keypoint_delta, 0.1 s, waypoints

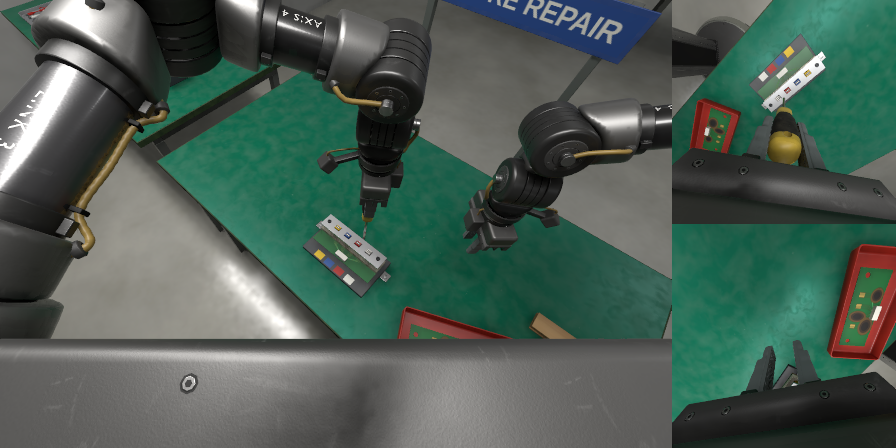R 299 564 279, 0 100 0, 0 0 -100, 26. L 69 478 322, 0 100 0, 11 0 99, 31. Base. Head 0 60. Camera 1526, 0 87 50, 100 0 0

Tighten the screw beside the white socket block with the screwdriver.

R501501500499499499498499499 L522499479489500468512500532 B500500500 E503499
